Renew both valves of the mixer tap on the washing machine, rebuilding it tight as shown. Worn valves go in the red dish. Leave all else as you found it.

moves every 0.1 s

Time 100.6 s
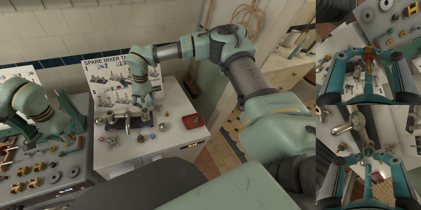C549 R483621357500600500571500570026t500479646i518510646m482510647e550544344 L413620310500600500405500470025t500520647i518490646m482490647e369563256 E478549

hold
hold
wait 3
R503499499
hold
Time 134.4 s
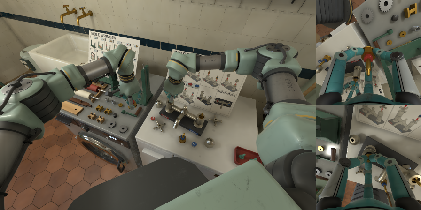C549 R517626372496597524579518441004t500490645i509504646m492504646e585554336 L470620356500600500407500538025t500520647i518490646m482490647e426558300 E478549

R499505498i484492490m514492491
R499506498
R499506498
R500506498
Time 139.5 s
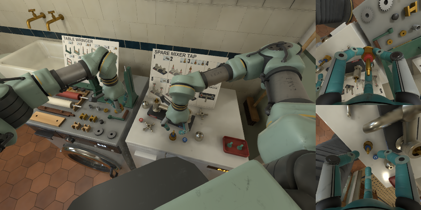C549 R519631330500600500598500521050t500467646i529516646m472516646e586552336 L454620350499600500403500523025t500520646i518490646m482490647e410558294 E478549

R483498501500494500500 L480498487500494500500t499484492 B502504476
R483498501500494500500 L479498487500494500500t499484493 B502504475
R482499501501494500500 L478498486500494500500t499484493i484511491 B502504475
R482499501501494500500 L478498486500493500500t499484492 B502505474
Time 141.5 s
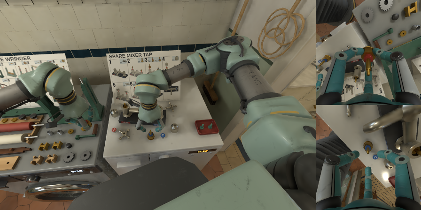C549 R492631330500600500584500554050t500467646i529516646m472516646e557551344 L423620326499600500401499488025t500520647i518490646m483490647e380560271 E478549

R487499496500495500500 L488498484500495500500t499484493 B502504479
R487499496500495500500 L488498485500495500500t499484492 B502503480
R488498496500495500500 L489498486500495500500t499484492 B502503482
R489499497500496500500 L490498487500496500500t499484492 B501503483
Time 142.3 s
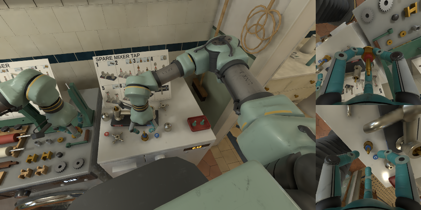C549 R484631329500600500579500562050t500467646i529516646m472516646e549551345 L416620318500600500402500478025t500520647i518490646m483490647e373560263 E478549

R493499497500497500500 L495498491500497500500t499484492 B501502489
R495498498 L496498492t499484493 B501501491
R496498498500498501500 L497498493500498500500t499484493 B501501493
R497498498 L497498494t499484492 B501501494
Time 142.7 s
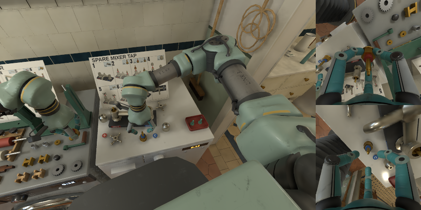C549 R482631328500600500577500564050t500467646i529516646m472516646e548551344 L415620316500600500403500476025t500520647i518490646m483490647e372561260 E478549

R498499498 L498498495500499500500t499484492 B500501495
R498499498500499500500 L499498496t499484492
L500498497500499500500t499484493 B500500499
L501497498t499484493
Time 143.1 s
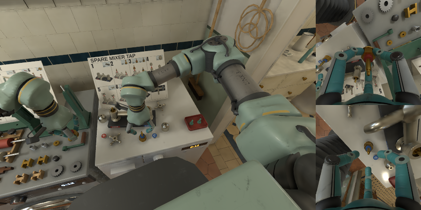C549 R481631328500600500576500565050t500467646i529516646m472516646e547551345 L414620315500600500403500475025t500520647i518490646m483490647e371561259 E478549

Lt499484492
Lt499484492
Lt499484492
Lt499484493
Lt499484493
Lt499484492
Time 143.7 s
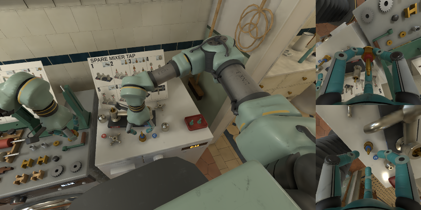C549 R481631328500600500576500565050t500467646i529516646m472516646e547551344 L414620315500600500403500474025t500520647i518490646m483490647e371561259 E478549

Lt499484492
Lt499484492
Lt499484493
Lt499484493
Lt499484492
Lt499484492
R503505499 Lt499484492
R506512499500501500500 Lt499484493
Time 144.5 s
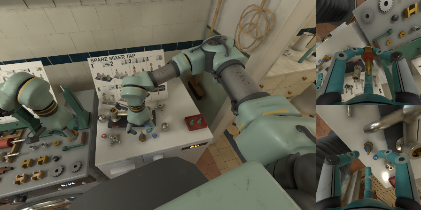C549 R481632328500600500576500565050t500467646i529516646m472516646e547551344 L414620315500600500403500474025t500520646i518490646m483490647e371561259 E478549

R506514499 Lt499484493
Lt499484492
Lt499484492
Lt499484492
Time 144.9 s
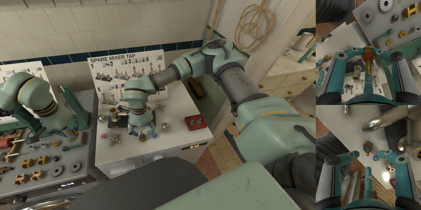C549 R482635328500600500577500564050t500467646i529516646m472516646e547554344 L414620315500600500403500474025t500520646i518490646m483490647e371561259 E478549

R501499499 Lt499484493
Lt499484493
Lt499484492
Lt499484492
Lt499484492
Lt499484493
Lt499484493
Lt499484492
Lt499484492
Lt499484492
R502499500 Lt499484493
Lt499484493
Lt499484492
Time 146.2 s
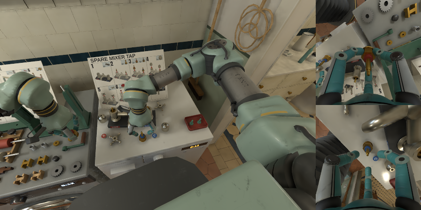C549 R483635328500600500577500564050t500467646i529516646m472516646e548554344 L414620315500600500403500474025t500520647i518490646m483490647e371561259 E478549

R502499499 Lt499484492
Lt499484492
Lt499484493
Lt499484493
R500505499500501500500t500504500i496498500m504498500 Lt499484492
R498521499 Lt499484492
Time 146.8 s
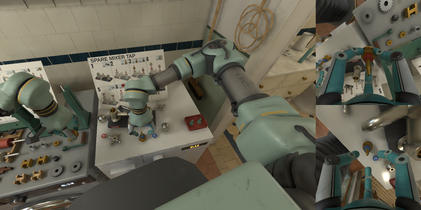C549 R483635328500600500577500564048t500468646i528516646m472516646e548554344 L414620315500600500403500474025t500520647i518490646m483490647e371561259 E478549

R496536499500502500500m504498500 Lt499484492
R496542499t500504500i496498500m504498500 Lt499484493
R497537499501502501500i496498500m504498500 Lt499484493
R499528499t500504500m504498500 Lt499484492
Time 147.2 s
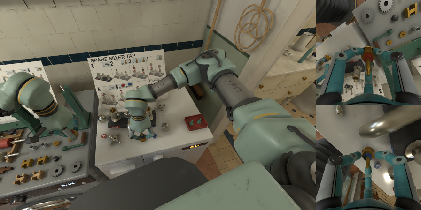C549 R481647328500600500578500562037t500473646i523514646m477513646e545562344 L414620315500600500403500474025t500520647i518490646m483490647e371561259 E478549

R500518498t500504500i496498500m504498500 Lt499484492
R501509499i496498500m504498500 Lt499484492
Rt500504500i496498500m504498500 Lt499484493
R501500499t500504500i496498500m504498500 Lt499484493
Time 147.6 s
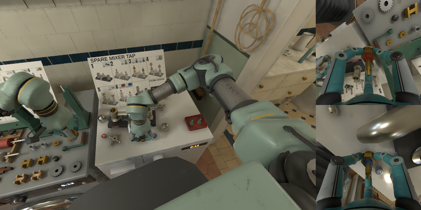C549 R481652328500600500579500562029t500477646i519511646m481511647e545566343 L414620315500600500403500474025t500520646i518490646m483490647e371561259 E478549

Rt500501500i499499500m501499500 Lt499484492
Rt500505498i492495496m509495496 Lt499484492
Rt500511495i485491492m516491491 Lt499484492
Rt500514494i482489490m519489489 Lt499484493
R501497499 Lt499484493
R501490499t500513494 Lt499484493
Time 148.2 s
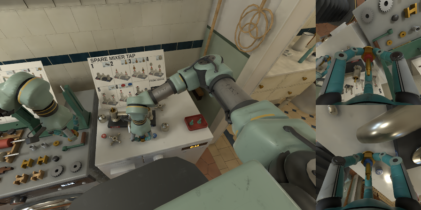C549 R481652328499600500579500562025t500479646i518510646m483510646e545566343 L414620315500600500403500474025t500520647i518490646m483490647e371561259 E478549

R501480502500494500500t500512494i484491491m516491491 L507497502500498500500t499484492
R502466508500481500500m516490491 L521494510500492500500t499484492
R504456516500466500500t500513494i483490490m517490490 L537491520500485500500t499484492
R507449525500454500500 L550489533500479500500t499484493
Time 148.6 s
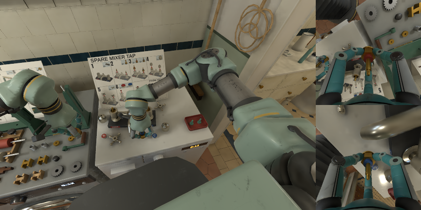C549 R482644330500600500568500573025t500479646i517510646m483510646e546559344 L419619318500600500405500468025t500520646i518490646m483490647e374561264 E478549

R509448532500448500500 L554488543500475500500t499484493
R510449538500446500500 L552488552500474500500t499484493
R511451541500445500500 L546490558501473500500t499484492i485510491
R511454544500444500500 L538493564501473500500t499484492
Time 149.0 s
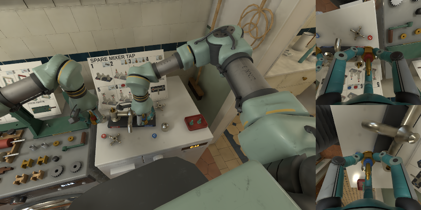C549 R484628341499600500516500599025t500479646i517510646m483510646e550543344 L435616333500600499418500443025t500520647i518490646m483490647e388561280 E478549

R510461545500446500500 L529499564501474500500t499484492
R509474542501449500500 L519507560501475500500t499484493
R508489535501458500500 L510514548501480500500t499484493
R505501521501473499500 L504517529501487500500t499484493
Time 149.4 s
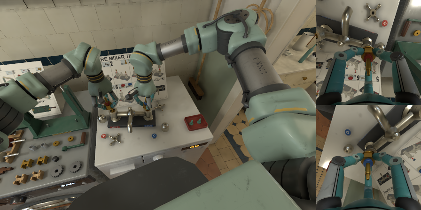C549 R487619354499600500466500594025t500479646i517510646m483510646e553535342 L442617351500600499435500424025t500520647i518490646m483490647e406562292 E478549

R503506509 L500514513t499484493
Lt499484492
R499501498 Lt499483492
L499499498t499483492
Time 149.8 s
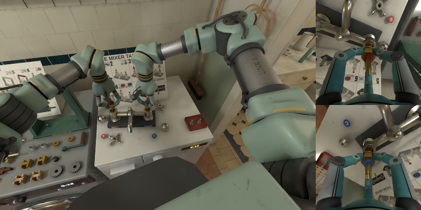C549 R488621358500600500450500587025t500479646i517510646m483510646e552536342 L443621356500600500441500419025t500520647i518490646m483490647e410564293 E478549

Lt499484493
Lt499484493
Lt499484493
Lt499484492
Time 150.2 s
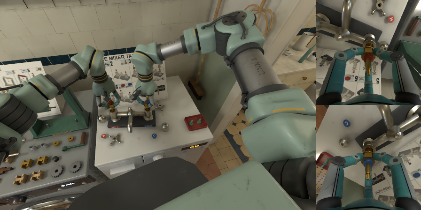C549 R488621358500600500450500587025t500479646i517510646m483510646e552536342 L443622357500600500441500419025t500520647i518490646m483490647e409564294 E478549

Lt499483492i485510492
Lt499483492
Lt499484493
Lt499484493
L499498497t499484492
L498498497t499483492
R499497498i483491491 Lt499483492
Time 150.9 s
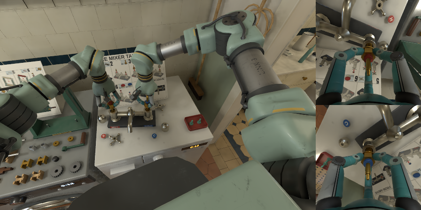C549 R488621358500600500450500587025t500479646i517510646m483510646e552536342 L443622356500600500441500419025t500520647i518490646m483490647e409564293 E478549

Lt499484493
Lt499484493
R500498498 L500497497t499484492
Lt499483492
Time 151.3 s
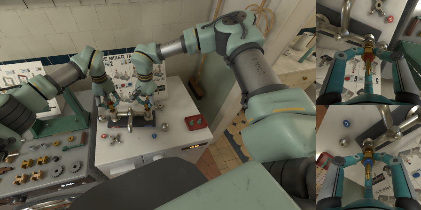C549 R488621358500600500450500587025t500479646i517510646m483510646e552536342 L442622356500600500441500419025t500520647i518490646m483490647e409564293 E478549

Lt499483492
R499498498 L500498497t499484493
R498499499 L499499496t499484493
R497500499 L499500496t499484492
R498503499 L499502497t499483492
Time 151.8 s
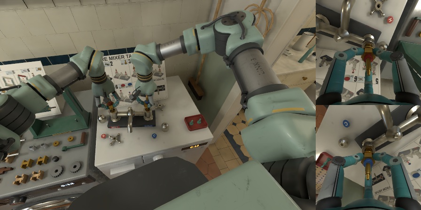C549 R487621358500600500450500587025t500479646i517510646m483510646e551536343 L442622356500600500441500419025t500520647i518490646m483490647e408564293 E478549

R499504499 L500503498t499483492
R500506498 L500504498t499484493
R500506498 L501505498t499484493m519514489
R500506498 L500505498t499484493
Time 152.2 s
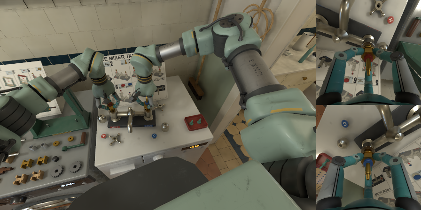C549 R487624358500600500450500587025t500479646i517510646m483510646e551538343 L442623356500600500441500419025t500520647i518490646m483490647e408565293 E478549

R500505498 L500505498t499483492
R500505498 L500504498t499483492i485509492m518513489
R500505498 L500505499t499483492
R500506498 L500505499t499483492
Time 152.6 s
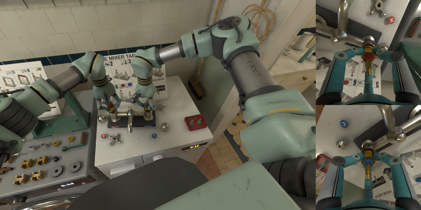C549 R487626358500600500450500587025t500479646i517510646m483510646e551539343 L442626356500600500441500419025t500520647i518490646m483490647e409567293 E478549

R501506498 L500506499t499483492
R500505498 L500505498t499483492
Lt499483492
R500500499 Lt499483492
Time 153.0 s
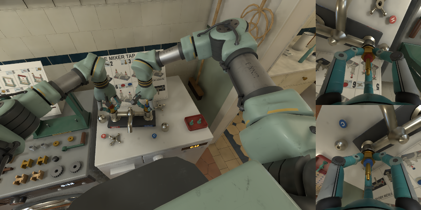C549 R487628358500600500450500587025t500479646i517510646m483510646e550541343 L442628356500600500441500419025t500520647i518490646m482491647e409568293 E478549

Lt499483492
Lt499483492m518513489
Lt499483492
Lt499483492
R500499498500517500500 L500498498500517500500t499483492
R501499498500541501500 L500498498500541500500t499484492
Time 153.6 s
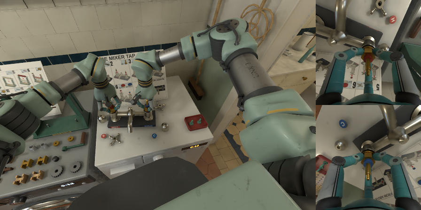C549 R487628358500600500453500588025t500479646i518510646m483510646e550541343 L442628356500600500439500421025t500519647i518489646m482490647e409568293 E478549

R501499498500564501500 L500498498500564500500t499484492
R501499498500575501500 L500498498500576500500t498484492m519512489
R501499498500579500500 L500498498500579500500t498484492i486511492
R501499498500580500500 L500498498500580500500t498484492
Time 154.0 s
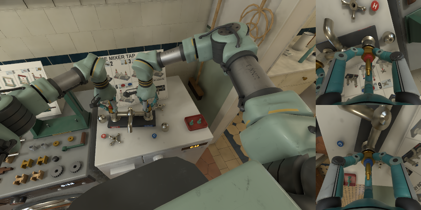C549 R487628358499600500525500597025t500479646i518510646m483510646e552543344 L442628356500600500401500483025t500520647i517489646m481491647e409564293 E478549

R501499498500580500500 L500498498500580500500t498484492
R501499498500580500500 L500498498500581500500t498484492
R501499498500580500500 L500498498500581500500t498484492m520511489
R500499498500580500500 L500498498500581500500t498484492
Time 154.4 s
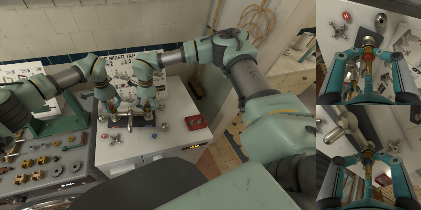C549 R487628358500600500591500542025t500479646i518510646m483510646e553547344 L442628356500600500425500566025t500520647i517490646m482491647e409560294 E478549

R500499498500580500500 L500498498500580500500t498484492
R500499498500580500500 L500498498500580500500t498484492e505495503
R500499498500580500500 L500498498501580500500t498484492m521512488
R500499498500580500500t500514494m516489491 L500498498501580500500t498484492
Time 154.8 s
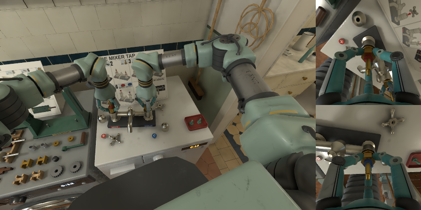C549 R487628358500600500590500457025t500479646i518510646m483510646e554551344 L442628356500600500504500600025t500520646i518490646m482491647e409556294 E478549

R500499498500580500500 L500498498501581500500t498484492
R500499498500580500500 L500498498500581500500t498484492
R500499498500580500500 L500498498500581500500t498484492
R500499498500580500500 L500498498500580500500t498484492
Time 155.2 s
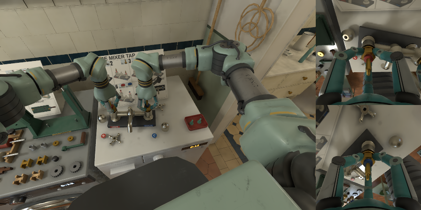C549 R487628358500600500524500403025t500479646i517510646m483509646e555555344 L442628356500600500581500559025t500520646i518490646m482491647e410553295 E478549

R500499498500580500500 L500498498500580500500t498484492m520511488
R500499498500580500500 L501498498501580500500t498484492
R500499499500580501500 L500498498501581500500t498484492
R500499499500580501500 L500497498500581500500t498484492m519511489
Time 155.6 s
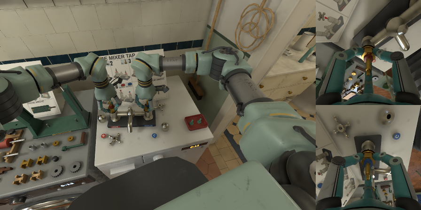C549 R487628358500600500449500414025t500479646i517510646m483509646e556561343 L442628356500600500599500486025t500520646i518490646m482490647e410551295 E478549

R500499499500580501500 L500497498500581500500t498484492
R500499499499579500500 L500498498500579500500t498484492m520512488
R500499499499563500500 L500498498500563500500t498483492m519512489
R500499499500539500500 L500498498500539500500t498484492m519511489
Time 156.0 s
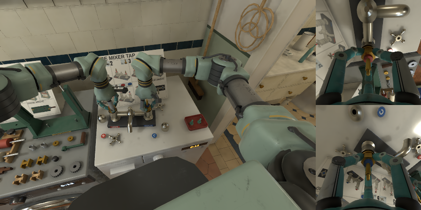C549 R487628358500600500400500493025t500479646i517510646m483510646e556567343 L442628356500600500544500410025t500520646i518490646m482490647e411549295 E478549

Lt498484493
R500499498 Lt498484492
Lt498484492
Lt498483492
Rt500509496i489494495m512493494 Lt499489495i490507495m513508493
R500500498500499500500t500502499i497499499m503498499 L500498498500499500500t500497499i498502499m503502499
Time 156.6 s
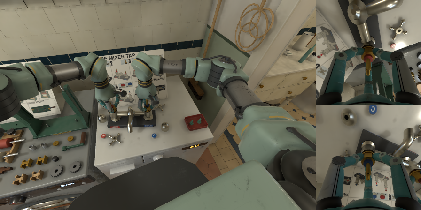C549 R487628358500600500400500508025t500479646i517510646m483510646e556568342 L442628356500600500530500405025t500520646i518490646m482490647e411549295 E478549

R500500498500498500500t500499500i501500500m499500500 L500498498500498500500t500501500i501500500m499500500
Rt500498500i502501500m498501500 Lt500502500i502499500m498499500
R500500499500498500500t500497500i503501500m497502500 L500499498500498500500t500503500i503498500m498499500
R500499499500498500500t500495500i505503500m495503500 L500499498500498500500t500505500i504497500m495497500
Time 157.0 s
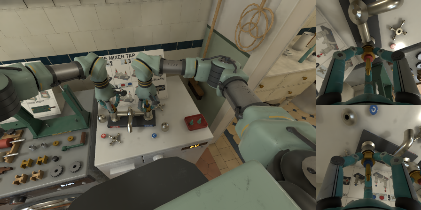C549 R487628358500600500400500506030t500476646i519512646m480511646e556568342 L442628356500600500532500405030t500523647i520489646m480489647e411549295 E478549

R500498499500491500500i505503500m495503500 L500499498500491500500t500506499i505497500m495497499
R500498498500470500500 L500499498500470500500t500504500
R500498498500447500500t500498501 L500499498500447500500t500502500m498498500
R500498498500431500500i501500501 L500499498500431500500e499510500
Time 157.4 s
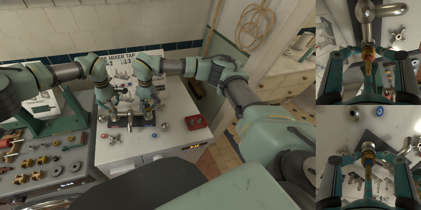C549 R487628358500600500402500481040t500472646i524514646m475514646e556566343 L442628356500600500555500416041t500528647i525486646m475486646e411549295 E478549

R500498499500424500500 L499498498500424500500
R500498499501423500500 L499498498501423500500
R500498499501422500500 L499499498500422500500
R500499498501422500500 L500499498500422500500
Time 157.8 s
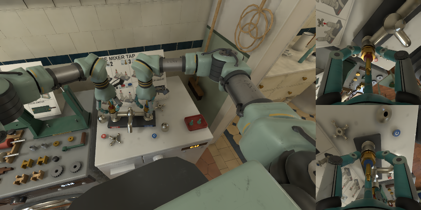C549 R487629358500600500449500414042t500471647i525514647m475514647e556561343 L442629356500600500599500485042t500528647i525486646m475485647e410552295 E478549

R500498499500422500500 L500498498500422500500
R500498498500422500500 L500498498500422500500
R500498499500422500500 L500499498500422500500
R499498498501422500500 L500499498500422500500
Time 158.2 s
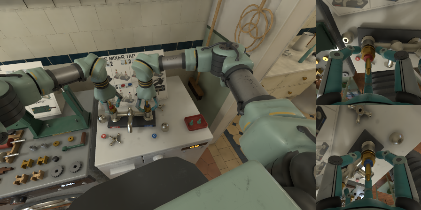C549 R487629358499600500533500405042t500471647i525514647m475514647e555555344 L442629356500600500575500566042t500528647i525486646m475485647e410554295 E478549

R500498498501422500500 L500499498500422500500
R500498498501422500500 L500498498500422501500e502513500
R500498499500422500500 L500498498500422500500
R500498499500422500500 L500499498500422500500
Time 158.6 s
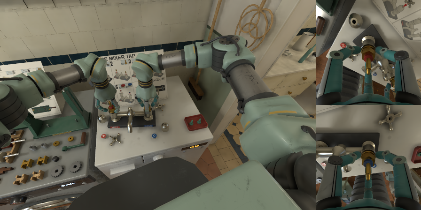C549 R487629358500600500593501464042t500471647i525514647m475514647e554550344 L442629356500600500499500600042t500528647i525486646m475485647e409557294 E478549

R500498499500422500500 L499499498500422500500
R500498499501422500500 L499499498500422500500
R500499498501422500500 L500499498500422500500
R500498498501422500500 L500498498500422500500
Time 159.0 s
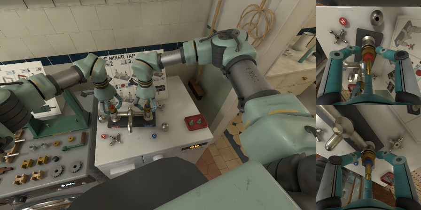C549 R487629358500600500588500547042t500471647i525514647m475514647e553546344 L442629356500600500423500564042t500528647i525486646m475485647e409560294 E478549

R500499498500422500500 L500498499500422500500
R500498498500422500500 L500499499500422500500
R500499499500422500500 L500499499500422500500
R500498499501422500500 L500499498500422500500
